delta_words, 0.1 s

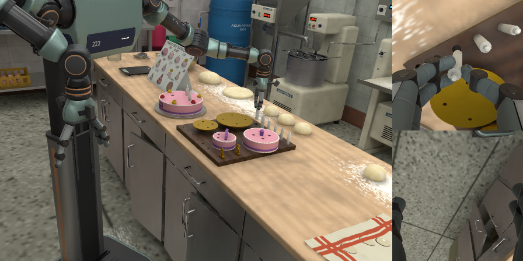R -266 460 849, 0 100 0, 53 0 85, 126, tips 0 -75 146, 12 74 147, -12 74 147. L 336 611 1667, 1 100 1, -3 1 -100, 4, tips 0 11 144, 12 -11 146, -12 -10 146. Base. Camera 727, 2 41 91, 100 -6 0

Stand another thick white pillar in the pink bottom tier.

R right 0 L left 2 up 46 near 3 tipaway 1 cw 1 close 4t500477487i500519491m500518492
